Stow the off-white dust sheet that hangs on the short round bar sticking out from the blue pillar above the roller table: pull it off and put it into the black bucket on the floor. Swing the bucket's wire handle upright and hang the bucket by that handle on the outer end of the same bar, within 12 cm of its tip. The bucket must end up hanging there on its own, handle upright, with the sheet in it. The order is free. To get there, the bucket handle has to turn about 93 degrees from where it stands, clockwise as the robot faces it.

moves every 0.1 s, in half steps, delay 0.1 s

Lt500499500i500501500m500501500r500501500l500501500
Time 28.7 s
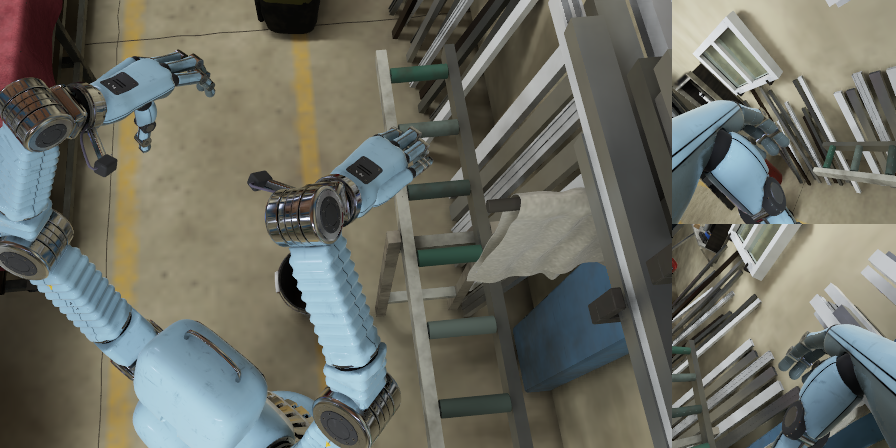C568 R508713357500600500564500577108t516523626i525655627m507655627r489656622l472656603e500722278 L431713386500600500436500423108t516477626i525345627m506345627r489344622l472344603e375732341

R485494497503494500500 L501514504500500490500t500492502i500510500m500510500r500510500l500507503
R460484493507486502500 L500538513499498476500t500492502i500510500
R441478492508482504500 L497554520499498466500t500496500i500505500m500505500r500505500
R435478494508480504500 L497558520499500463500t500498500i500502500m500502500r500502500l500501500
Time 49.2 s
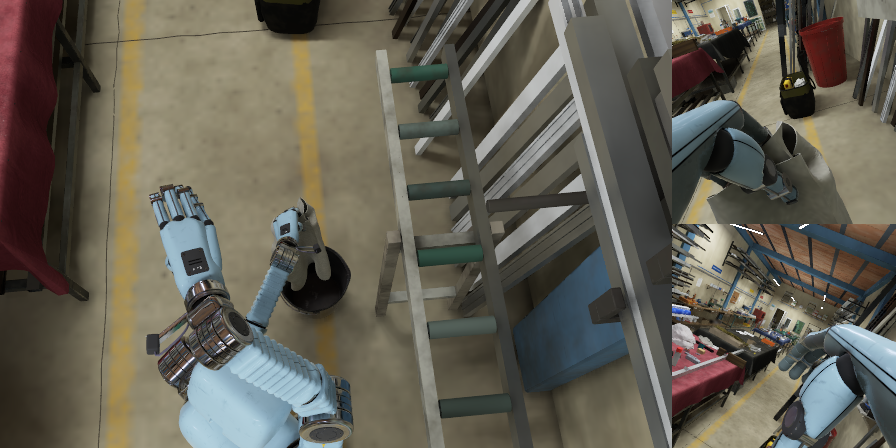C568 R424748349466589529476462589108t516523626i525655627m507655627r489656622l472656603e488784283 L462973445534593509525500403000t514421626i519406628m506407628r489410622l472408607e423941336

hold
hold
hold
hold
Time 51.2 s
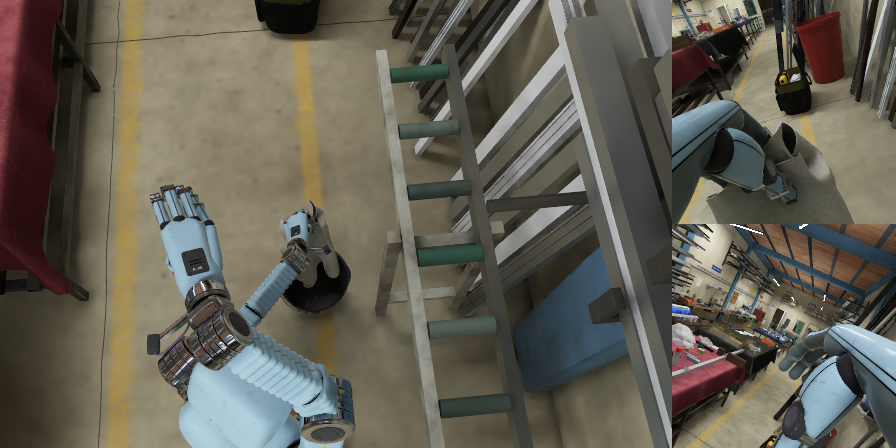C568 R424748349466589529476462589108t516523626i525655627m507655627r489656622l472656603e488784283 L469988450534594509525500403000t514421626i519406628m506407628r489410622l472408607e417938348

hold
hold
R500504500 L500504500
R500510500e501510502 L500510500e505512496
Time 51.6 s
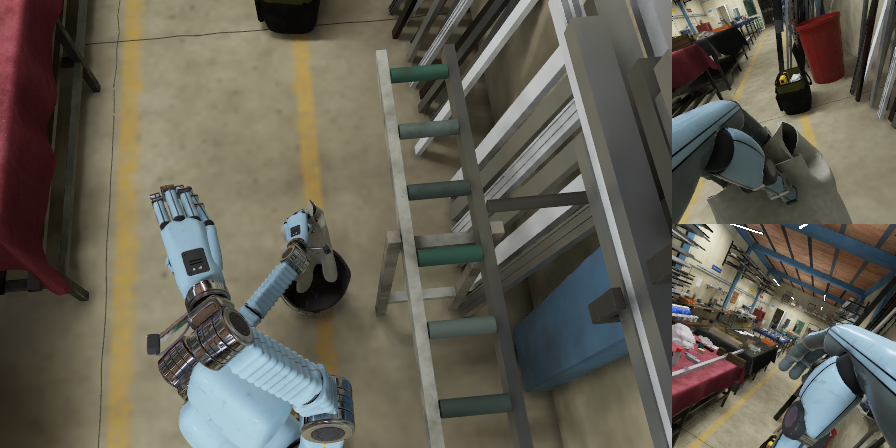C568 R424749349466589529476462589108t516523626i525655627m507655627r489656622l472656603e489784284 L469989450534594509525500403000t514421626i519406628m506407628r489410622l472408607e417938348

R503516500e497518502 L500516500e508522494
R500524500e498524504 L499522498e508528494
R500528500e501528504 L500528500e506532495
R502534499e501534504 L500536500e506540495
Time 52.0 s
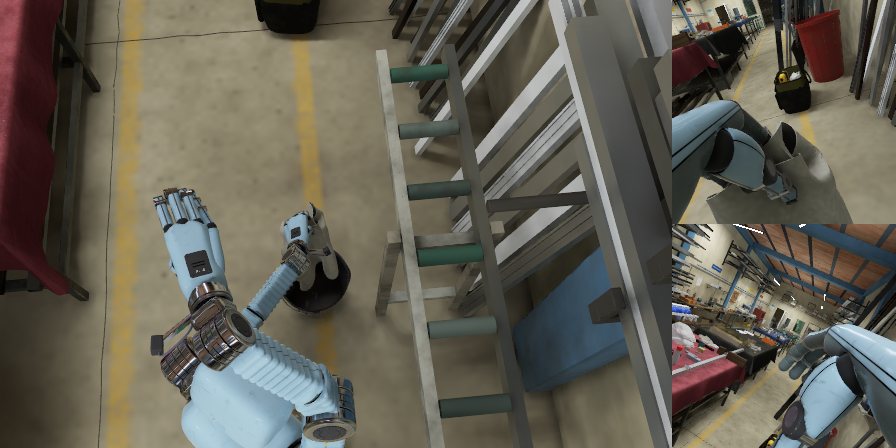C568 R424754349466589529476462589108t516523626i525655627m507655627r489656622l472656603e489790284 L468994450534594509525500403000t514421626i519406628m506407628r489410622l472408607e419944347

R503540500e504540505 L500540500e506546495
R500546500e508542507 L502544499e508546494
R500550500498500501500e514542509 L499550498e509544496
R502546499e513540507 L499546498e508542497
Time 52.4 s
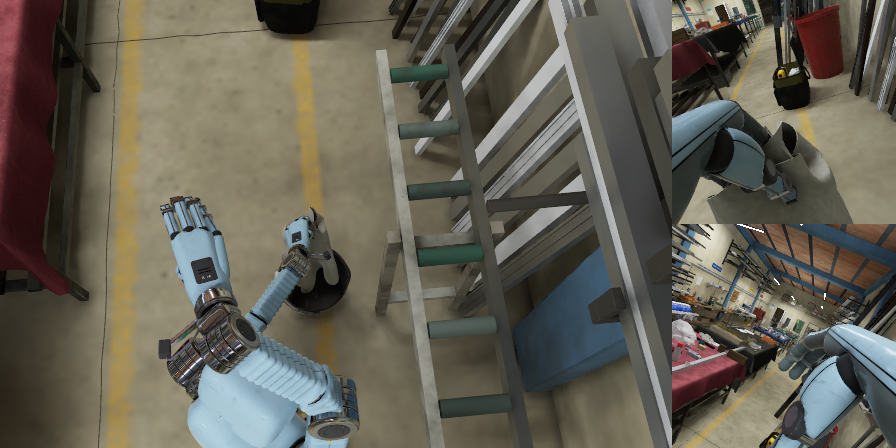C568 R425764350466589529476462589108t516523626i525655627m507655627r489656622l472656603e491799286 L468999450534594509525500403000t514421626i519406628m506407628r489410622l472408607e420954346

R502540499e505538506 L502540499e506542498
R500540500e505538506 L500538500e504544499
R500542500e505540506 L499540498498500501500e504544499
R500540500e503540508 L500540500e506546498
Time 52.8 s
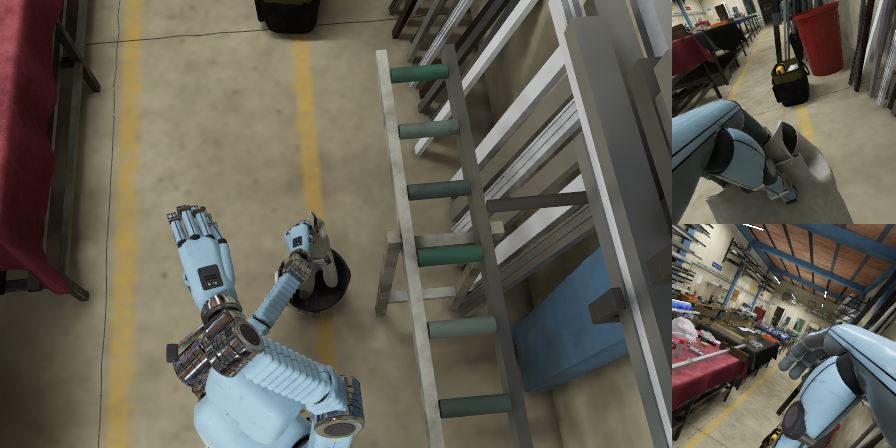C568 R425774350465589529476462589108t516523626i525655627m507655627r489656622l472656603e493808287 L468999450534594508525499403000t514421626i519406628m506407628r489410622l472408607e421964345

R502540499e503540508 L500540500e505546496
R502538499e500540507 L500538500e502546496
R500538500e500540507 L499540498e503546498
R500538500e500540510 L499538498e505546496
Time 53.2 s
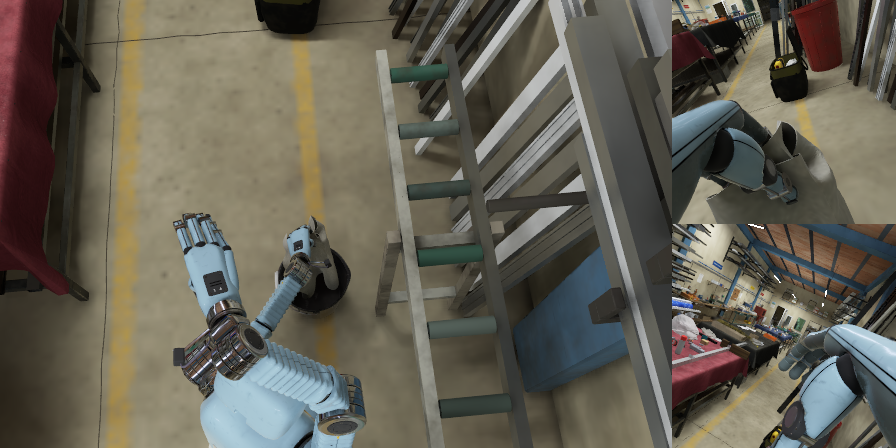C568 R425782350465589529476462589108t516523626i525655627m507655627r489656622l472656603e493817289 L468999450534594508525499403000t514421626i519406628m506407628r489410622l472408607e422974344

R500542500e500544520 L500540500e505546496
R501546502e502548532 L502542499e504546499
R505544506e501550534 L502542499e503546498
R511540511497500502500e500548530 L500538500e503546498
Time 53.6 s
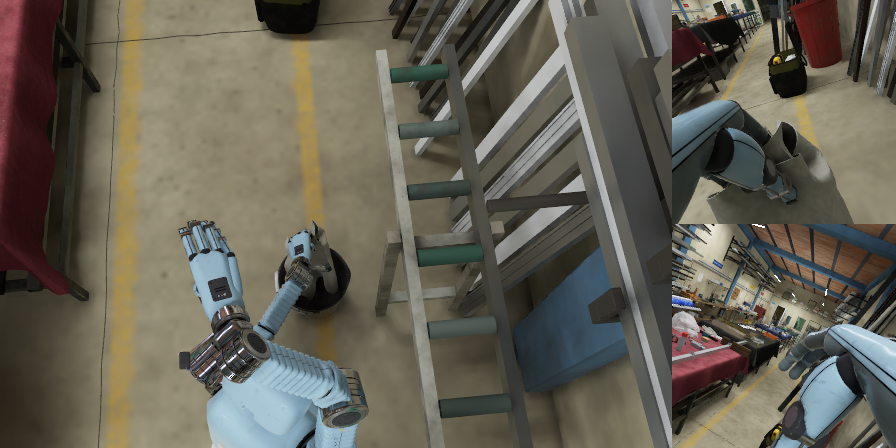C568 R426792351465589529476462589108t516523626i525655627m507655627r489656622l472656603e494827295 L468999449534594508525499403000t514421626i519406628m506407628r489410622l472408607e423985344

R517546519495500504500e510548530 L500540500e505546496
R522548526495498504500e516548528 L500540500e505546496
R525546529e514548525 L500540500e503546498
R526548531495500504500e517550525 L499542498e505546496
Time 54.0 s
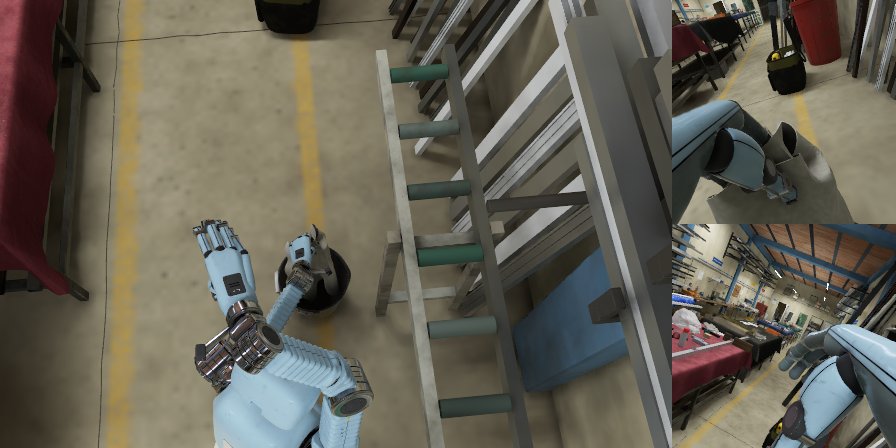C568 R430802356463589526477464590108t516523626i525655627m507655627r489656622l472656603e497838301 L468999450534594508525499403000t514421626i519406628m506407628r489410622l472408607e424995343

R525550529494500505500e519548525 L499540498e505546496
R528552534495500504500e523550527 L500540500e504544499
R527550532495500504500e522550526 L500540500e504544499
R526548531495500504500e518548524 L499538498e505544496
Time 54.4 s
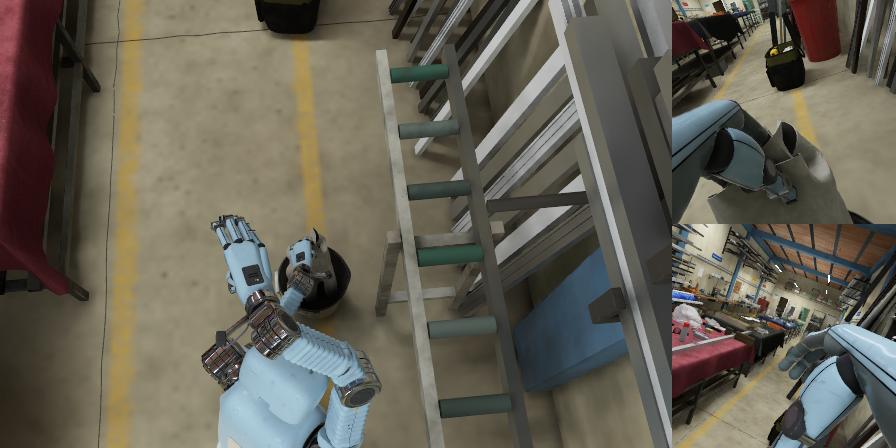C568 R436814364460589522478467592108t516523626i525655627m507655627r489656622l472656603e502850307 L468999450534594508525499403000t514421626i519406628m506407628r489410622l472408607e425999343

R527550532495500504500e519550525 L499538498e505544496
R527550532495500504500e519550525 L500538500e504544499
R528550534494500505500e519550525 L500538500e504544499
R528552534494500505500e523552527 L500540500e506544498
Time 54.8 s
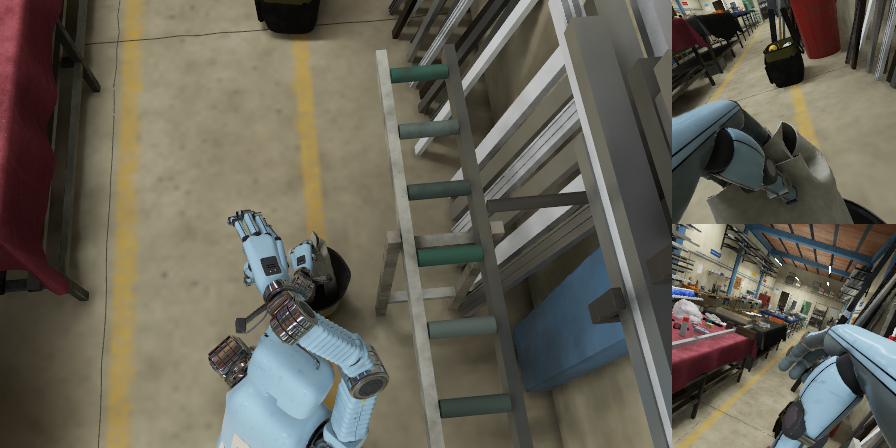C568 R442825371457588518479471593108t516523626i525655627m507655627r489656622l472656603e507861313 L468999449534594508525499403000t514421626i519406628m506407628r489410622l472408607e425999342

R530554535495500504500e525552529 L502540499e506544498
R531552534495500504500e523552527 L502538499e506544498
R527550532494500505500e519550525 L500534500e506542498
R526550531494500505500e518550524 L500534500e506542498
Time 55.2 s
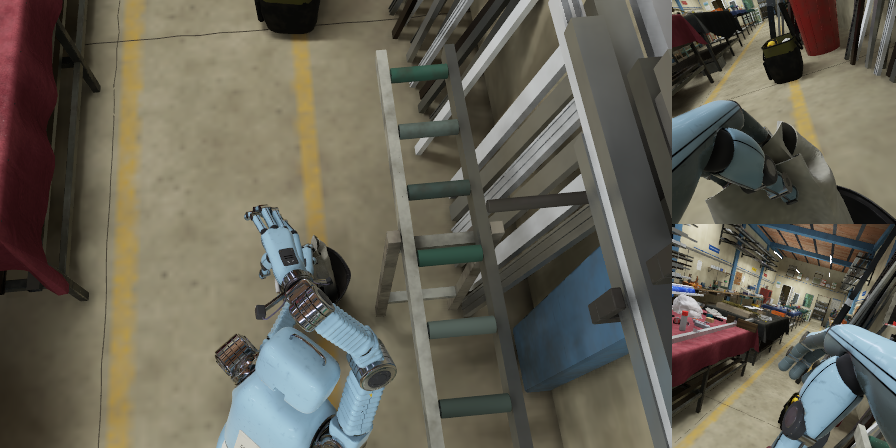C568 R449837379454588515480474594108t516523626i525655627m507655627r489656622l472656603e512873319 L468999449534594508525499403000t514421626i519406628m506407628r489410622l472408607e427999341

R528552534495500504500e521552527 L500536500e506544498
R531556537494500505500e523556530 L499540498e506544498
R531558537494500505500e525556529 L500540500e506542498
R528556534494500505500e522554526 L500536500e506542498
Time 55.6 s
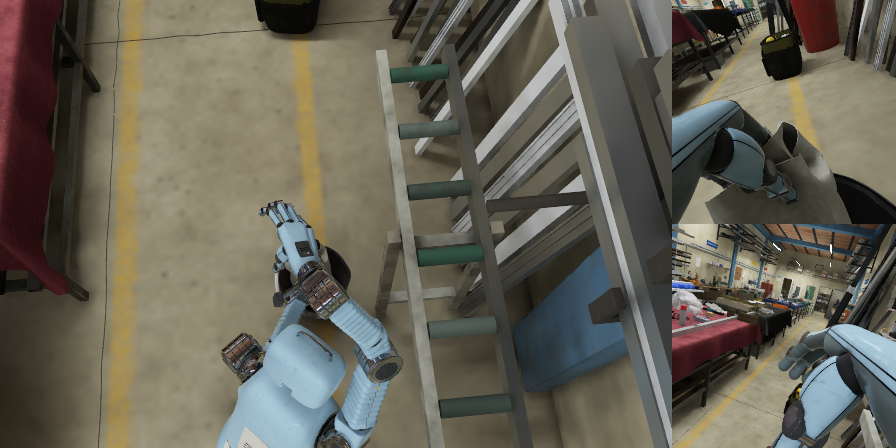C568 R455850387451586511481477596108t516523626i525655627m507655627r489656622l472656603e517885325 L468999449534594508525499403000t514421626i519406628m506407628r489410622l472408607e428999341

R528556534494500505500e521554527 L500534500e508542497
R527554532495500504500e518552527 L500534500e509542496
R526548531495500504500e511548521 L501530502e508542497
R520538523495500504500e505540516 L501524502e508538497
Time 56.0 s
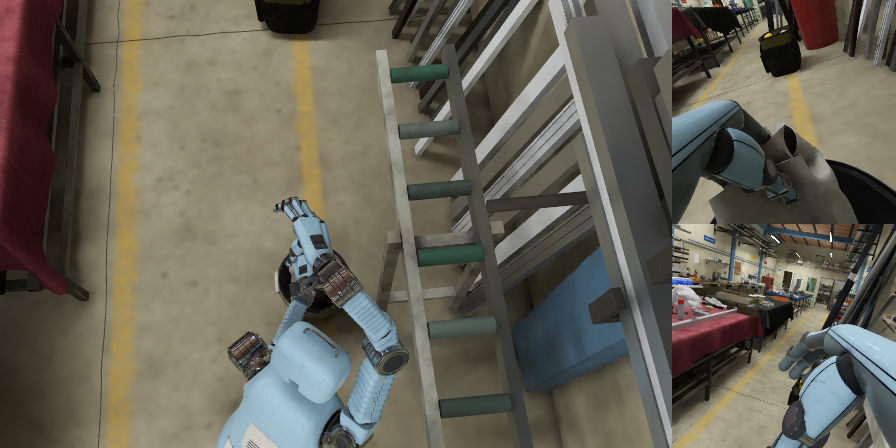C568 R462862394448585507482481596108t516523626i525655627m507655627r489656622l472656603e521896331 L468999450534594508525499403000t514421626i519406628m506407628r489410622l472408607e429999340

R512528516497500502500e505530514 L500516500e508526497
R509518511e507520510 L500510500502500499500e509514496
R505510506e506510505 Le509506496
L500502500
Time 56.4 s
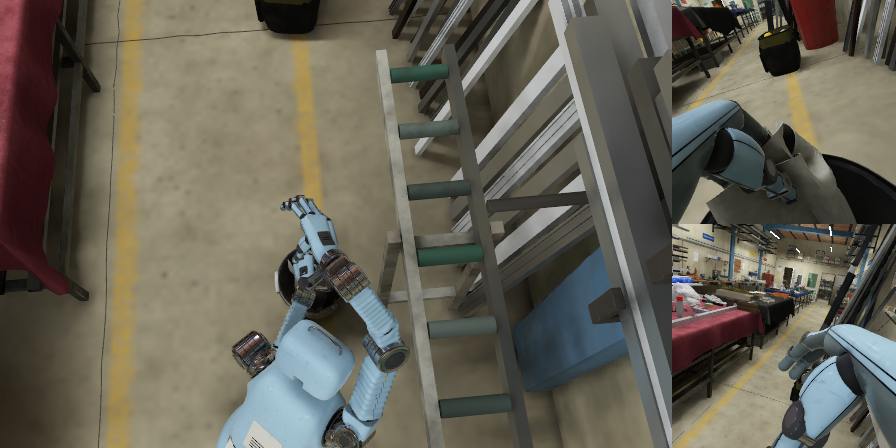C568 R464866397447584506482482597108t516523626i525655627m507655627r489656622l472656603e521901333 L468999450534594508525500403000t514421626i519406628m506407628r489410622l472408607e431999339

hold
hold
hold
hold
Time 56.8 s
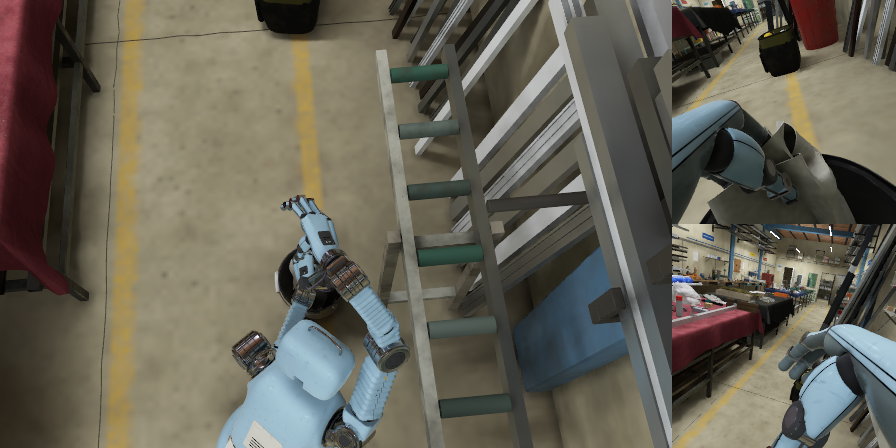C568 R464866397447585506482482597108t516523626i525655627m507655627r489656622l472656603e522901333 L469999450534593509525500403000t514421626i519406628m506407628r489410622l472408607e431999339

hold
hold
hold
hold
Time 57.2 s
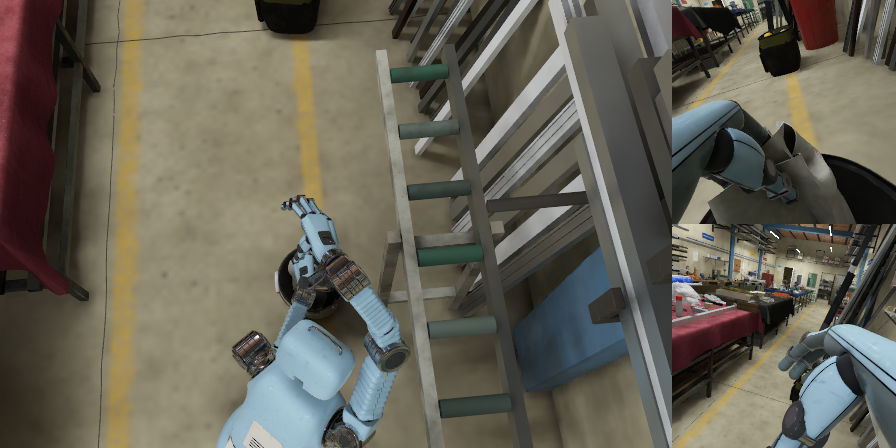C568 R464866397447585506482482597108t516523626i525655627m507655627r489656622l472656603e522901333 L468999450534593509525500403000t514421626i519406628m506407628r489410622l472408607e431999339

hold
hold
hold
hold
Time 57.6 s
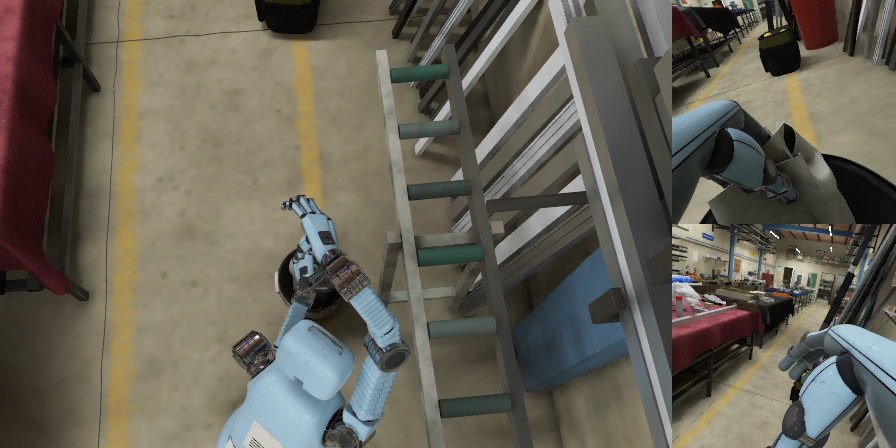C568 R464866397447585506482482597108t516523626i525655627m507655627r489656622l472656603e522901333 L468999450534594509525500403000t514421626i519406628m506407628r489410622l472408607e431999339

hold
hold
hold
L498524494496490511500e508500504
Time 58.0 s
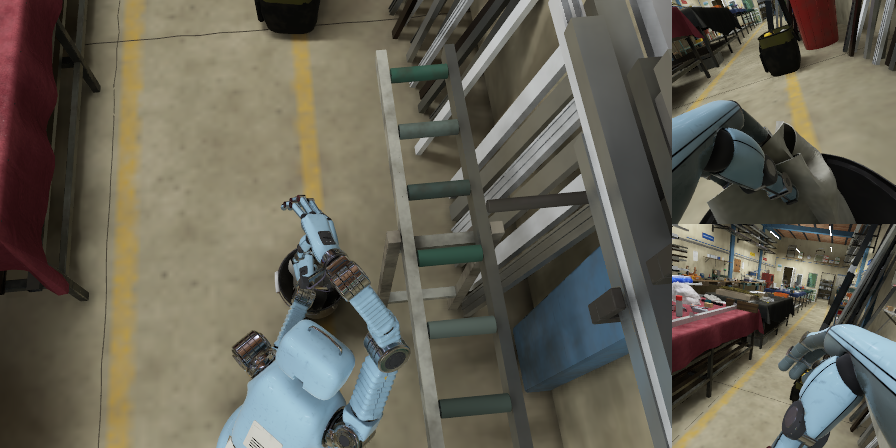C568 R464866397447585506482482597108t516523626i525655627m507655627r489656622l472656603e522901333 L468999450534594509525500403000t514421626i519406628m506407628r489410622l472408607e431999339

L495550486493482520500e513500510
L493558485493478523500e512500519
L492556486490478523500e509500528
L492556486490480523500e509500538
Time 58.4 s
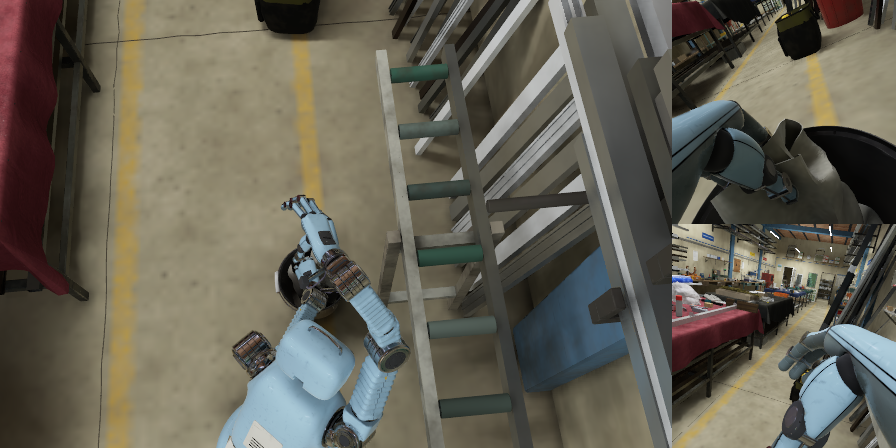C568 R464866397447585506482482597108t516523626i525655627m507655627r489656622l472656603e522901333 L466999447517598507540499408000t514421626i519406628m506407628r489410622l472408607e434999344

L492556486490480523500e507500542
L494544489493484518500e507498542
L497528492495488514500e504496535
L496514495496494508500
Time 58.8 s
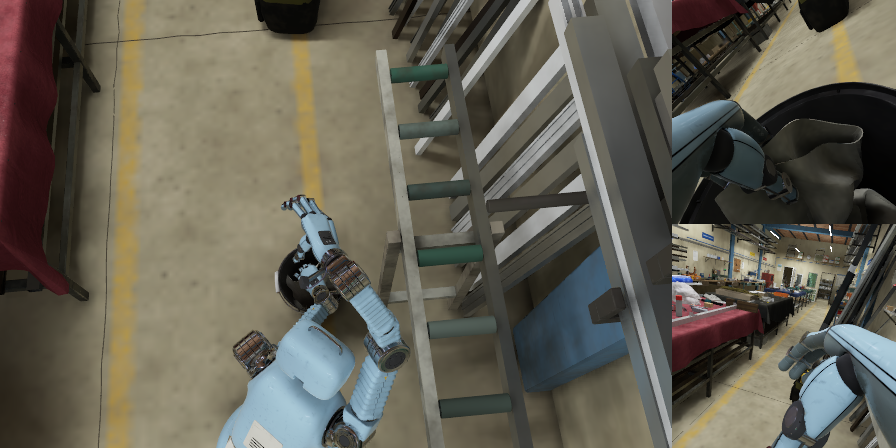C568 R464866397447585506482482597108t516523626i525655627m507655627r489656622l472656603e522901333 L464999444502600503551501414000t514421626i519406628m506407628r489410622l472408607e435999352

hold
R500500497
hold
hold
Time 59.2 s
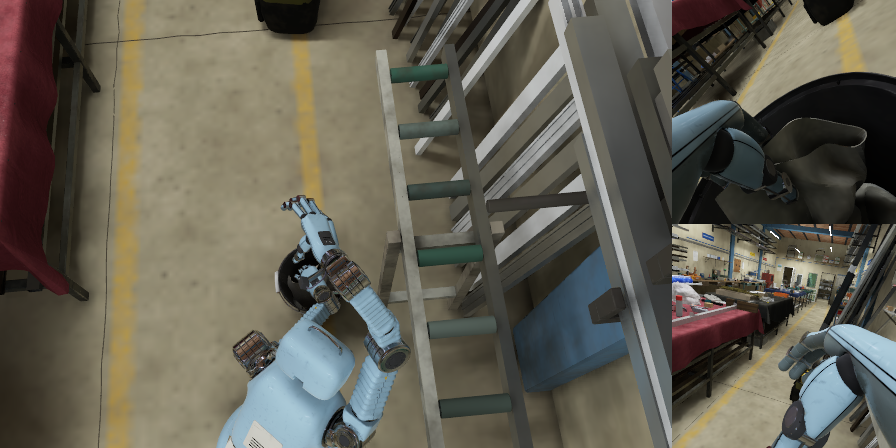C568 R464866397447584506482482597108t516523626i525655627m507655627r489656622l472656603e522901333 L464999444501600502551501414000t514421626i519406628m506407628r489410622l472408607e436999353

hold
hold
hold
hold
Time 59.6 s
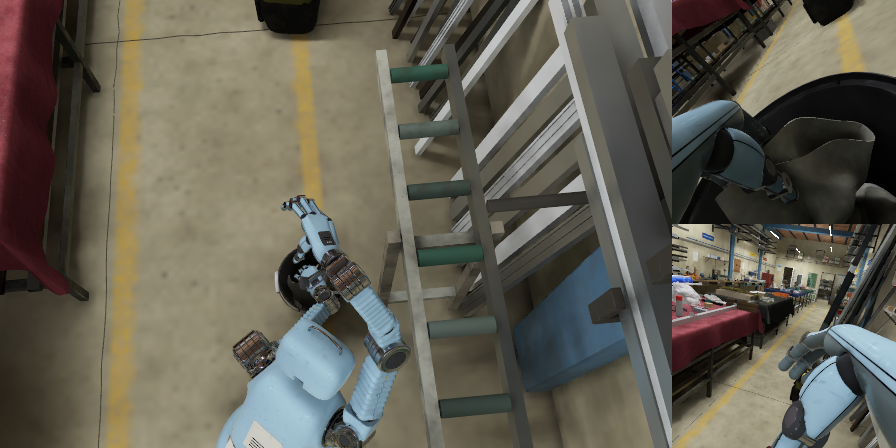C568 R464866397447584506482482597108t516523626i525655627m507655627r489656622l472656603e522901333 L464999444502600502551501414000t514421626i519406628m506407628r489410622l472408607e436999353

Lt504478490i502516494m500510496r500499500l500498500
Lt503495499i505502500m501494501r499486503l499488502
Lt502523503i503477503m501474502r499465502l498468504
Lt501537501i502459500m500459499r500460500l500459500
Lt500535501i500462499l501473498
